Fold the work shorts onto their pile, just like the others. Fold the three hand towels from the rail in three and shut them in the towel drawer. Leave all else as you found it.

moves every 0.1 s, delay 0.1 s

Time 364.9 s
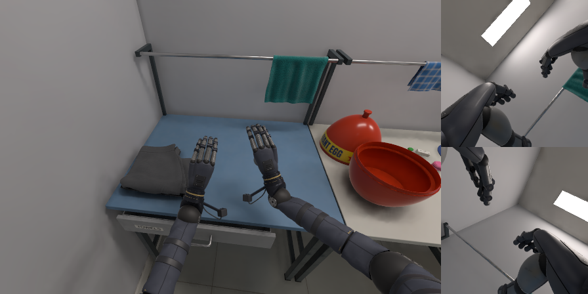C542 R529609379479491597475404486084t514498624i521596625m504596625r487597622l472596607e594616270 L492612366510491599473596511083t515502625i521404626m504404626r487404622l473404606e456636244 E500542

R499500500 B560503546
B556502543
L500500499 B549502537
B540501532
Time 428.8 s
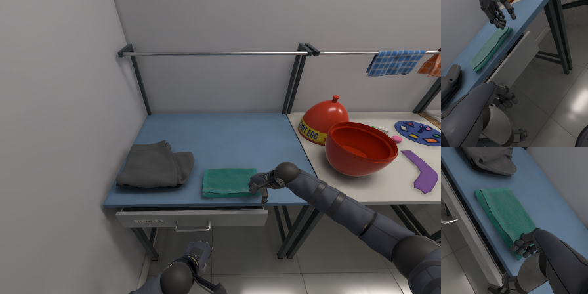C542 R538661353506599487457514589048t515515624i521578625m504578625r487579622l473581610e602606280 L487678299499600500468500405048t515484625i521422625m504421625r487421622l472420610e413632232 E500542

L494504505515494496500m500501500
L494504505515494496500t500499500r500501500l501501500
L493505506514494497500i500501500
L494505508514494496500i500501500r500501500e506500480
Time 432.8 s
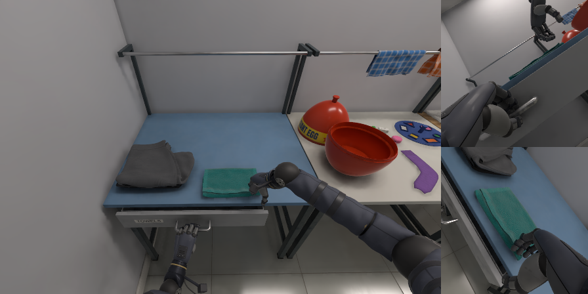C542 R538661353506599487457514589048t515515624i521578625m504578625r487579622l473581610e602606280 L477697336519553582488585448005t515463624i521440625m504447626r488448622l473447610e427635245 E500542

Lt502483493i499509497m500503497
Lt503472486i499515494m501507495
Lt504469484i499517493m501508495l501502499
R500499499 Lt503471485m501508496r500500501
Lt503474487
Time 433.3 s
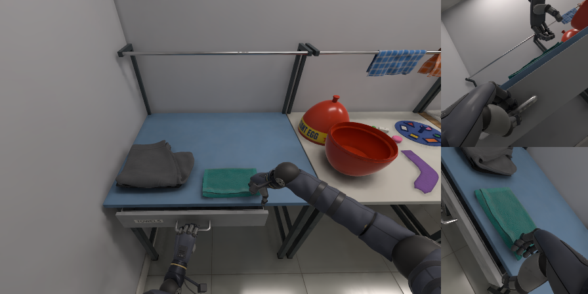C542 R538661352506599487457514589048t515515624i521578625m504578625r487579622l473581610e602606279 L477698336519554582487584448000t516458622i520443624m505449624r488448621l472446609e427635245 E500542

hold
Lm500506497
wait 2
L501497494
L501497488
L501497482
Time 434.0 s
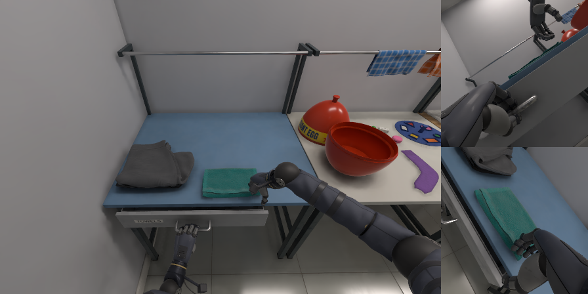C542 R538661352506599487457514589048t515515624i521578625m504578625r487579622l473581610e602606279 L477698336519554582488584448000t516458622i520443624m505449624r488448622l472446609e427635244 E500542

L501497475
L501497470
L501497467
L501497466
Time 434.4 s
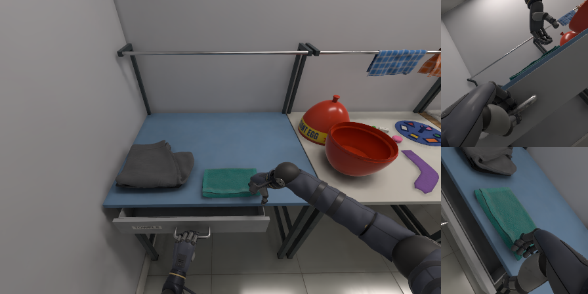C542 R538661352506599487457514589048t515515624i521578625m504578625r487579622l473581610e602606279 L477698328519554582487584448000t516458622i520442624m505449624r488448622l472446609e425635239 E500542

L501497466t502475487l502503499
L501497465e495499475
L501497465e495499475
L501498465
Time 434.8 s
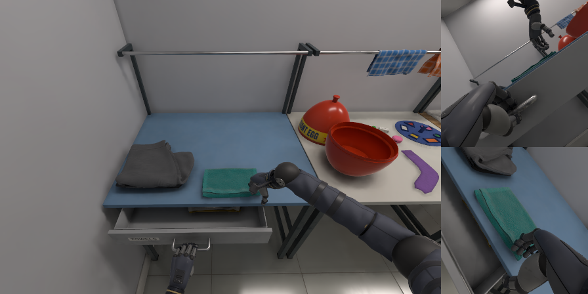C542 R538661352506599487457514589048t515515624i521578625m504578625r487579622l473581610e602606279 L477698316519554582487584448000t516458622i520442624m505449624r488448622l473446609e422635231 E500542

L501498465
L501498464t501474487i500517493m500507497r500501500
L501498464
L501498464
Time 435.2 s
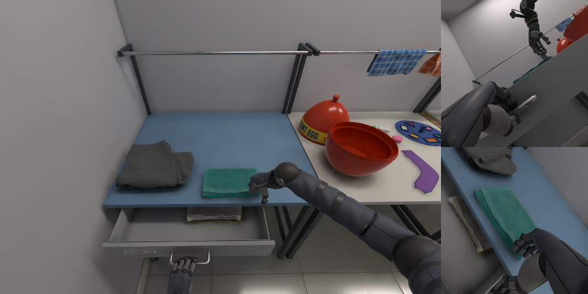C542 R538661352506599487457514589048t515515624i521578625m504578625r487579622l473581610e602606279 L477698304519554582488584448000t516457622i521442625m505449625r488448622l473445609e420634224 E500542

L501498465
L501498465
L501498465
L501498464
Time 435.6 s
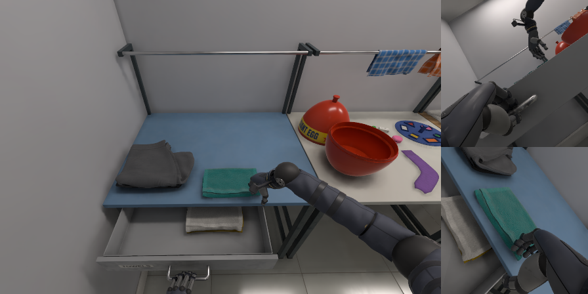C542 R538661352506599487457514589048t515515624i521578625m504578625r487579622l473581610e602606279 L477698294519553582488585448000t516457622i522442625m505449625r488449622l473445609e419633218 E500542

L501498464
L501498464
L501498464
L501498464
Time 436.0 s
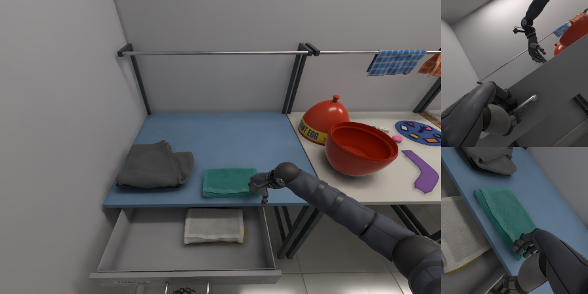C542 R538661352506599487457514589048t515515624i521578625m504578625r487579622l473581610e602606279 L477698280519553582488585448000t516457622i522442625m505449625r488449622l473445609e418631212 E500542

L501498465e502495482
L500498469t501475488i498518492m500508496e503496483
L500498473
L500498477
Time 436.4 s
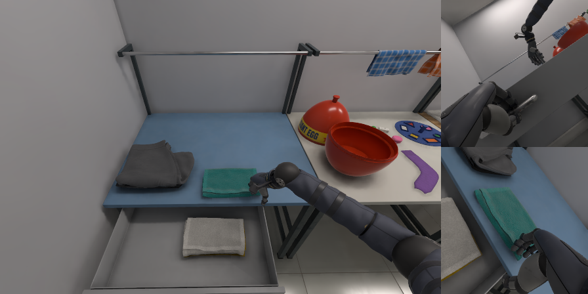C542 R538661352506599487457514589048t515515624i521578625m504578625r487579622l473581610e602606279 L477698269519553582488585448000t516457623i520442625m505449625r488449622l473445609e419630206 E500542

L500498480i501520491m500509495r500501500
hold
L500498490
Lt500474487i492516494m500504498
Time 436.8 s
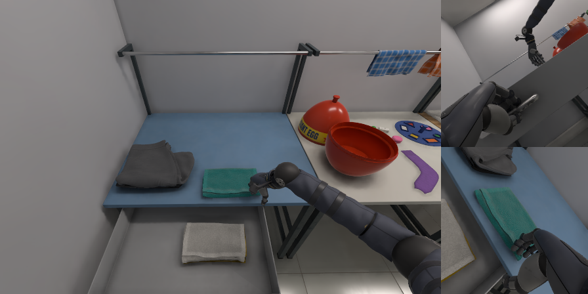C542 R538661352506599487457514589048t515515624i521578625m504578625r487579622l473581610e602606279 L477698265519553583488585448000t517457623i529444624m505453623r488449622l474447609e419629204 E500542

hold
Lt499480491i493514494m500502499
L501498496t501494498i501505498m500502499l501501500
L501498498t502501500i505500499m500501499l501500500
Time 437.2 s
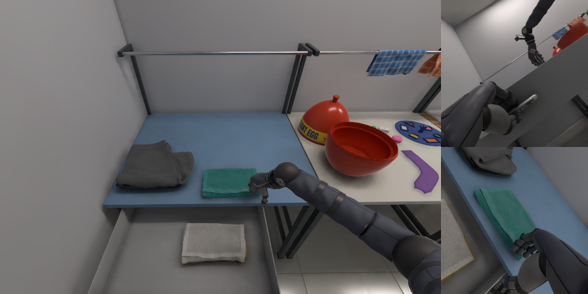C542 R538661352506599487457514589048t515515624i521578625m504578625r487579622l473581610e602606279 L477698265519553582488585448000t516456623i523443625m505452624r488450622l473446609e419629204 E500542

L501498498t501503500i504498499m500499499r500498500l501499500
Lt500503500i503498500m500497500r500496500l500498500
Lt500504500i503497500m500496500r500495500l500496500
Lt500511500i501491500m500484502r500488500l500492500
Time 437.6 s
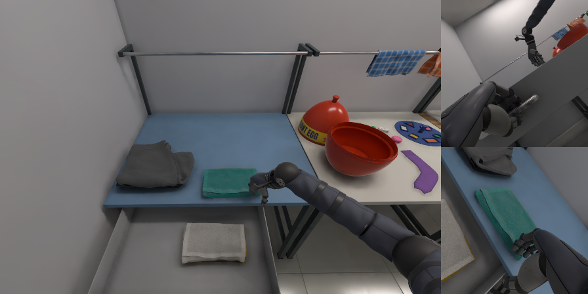C542 R538661352506599487457514589048t515515624i521578625m504578625r487579622l473581610e602606280 L477698265519553582488585448001t517461623i529440625m505449624r488447622l473445609e419629205 E500542

Lt499516501i497483500m500478501r500485500l498485500
Li494484500m499481501r500489499l499487500
Lt498508501i493494501m499491500r500491500l500490500
Li495503500m499499500r500495500l501494500
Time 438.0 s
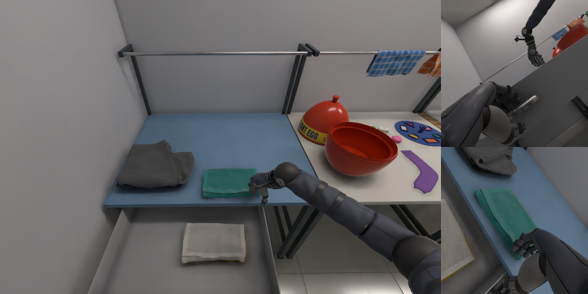C542 R538661352506599487457514589048t515515624i521578625m504578625r487579622l473581610e602606280 L477698265519553582488585448035t516475624i526424625m505428625r488433621l472430609e419629205 E500542

Li497505500r500496500l500497500
L499499500t500501500i498503500r500498500l500498500
L498497494
R500500501501500500500 L497494488t500501500m500499500r500499500l500499500
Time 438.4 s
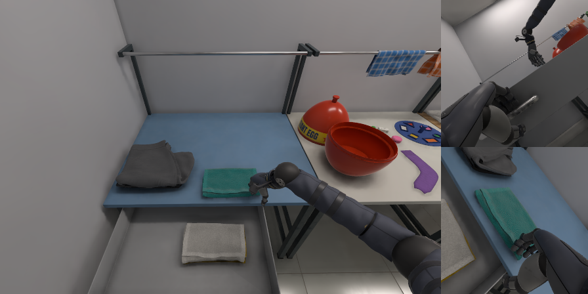C542 R538661352506599487457514589048t515515624i521578625m504578625r487579622l473581610e602606280 L477698265519553583488585448034t515477624i521428625m504429625r487428622l473426609e419629205 E500542

R500500502 L497491484
R500500502501501501500 L497488484t500501500i500499500r500499500l500499500
R500500502502501501500 L499483491499500500500t500501500r500499500l500499500
R500501502502501501500t500499500i500501500m500501500r500501500l500501500 L503477498497500501500t500502500i500498500m500499500r500498500l500498500
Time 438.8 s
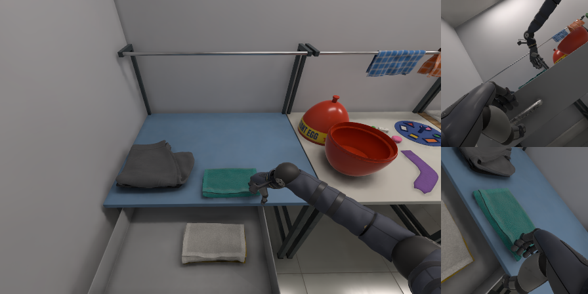C542 R538661353505599489457512590048t515515624i521578625m504578625r487579622l473581610e602607280 L476693258519554582488584448036t515478624i521428625m504428625r487427622l473425609e416626201 E500542

R499501503502501501500 L508469503494501501500i500499500r500499500
R499501503502501501500 L513464506493501501500t500502500i500498500m500498500r500498500l500498500
R500501503502502501500t500499500m500501500 L515465508494501502500i500499500r500499500
R500501503502502501500i500501500 L515469511494501502500t500502500i500498500m500497500r500498500l500498500e492489489
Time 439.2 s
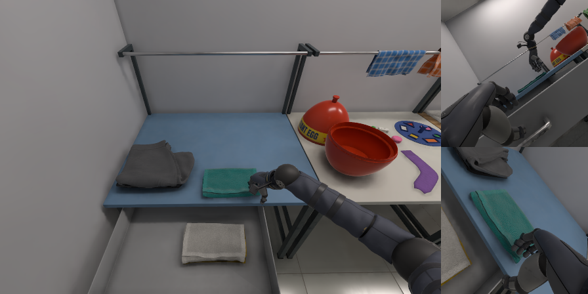C542 R538661355504600492458509590049t515515624i521579625m504579625r487580622l473582610e602607279 L480680260519561577486579440039t515480624i521426625m504426625r487425622l472423609e407620196 E500542

R500501503502501501500 L514475517494501501500
R500501503503501500500t500499500m500501500r500501500l500501500 L512481523495501501500t500503500i500497500m500497500r500497500l500497500
R500501503503501500500 L512485530496501501500
R499501503502501501500t500499500i500501500 L511486536496500501500t500503500i500497500m500497500r500497500l500497500
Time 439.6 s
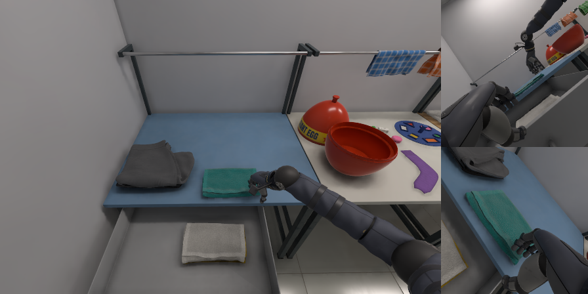C542 R538662356503600496460505592051t515514624i521580625m504580625r487580622l473583610e602608278 L486670268518568571483573434044t515482624i521424625m504423625r487423622l472421609e405617193 E500542

R500501504502501501500 L510487540495500501500
R500501504502501501500t500499500m500501500 L508489541495501501500t500503500i500498500m500498500r500498500l500498500
R500501503502502501500 L504490539495501501500
R499501503503502501500i500501500r500501500l500501500 L502491537494500502500i500498500m500499500r500498500l500498500
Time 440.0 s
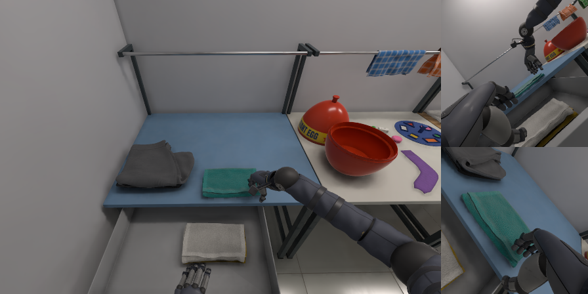C542 R537662358501600498462502592052t515513624i521580625m504581625r487581622l473583610e601609278 L490665286517574565481567429050t515485624i521421625m504421625r487421622l472418609e410621196 E500542

R499501503503501501500 L501491537493500502500l500499500
R500501503502501501500t500499500 L501491537493500502500t501501500m500499500l500499500
R500501503502501501500 L501492537493501502500r500499500
R499501504502501501500i500501500m500501500r500501500 L500494538492501502500t500502500i500499500m500499500r500499500l500499500
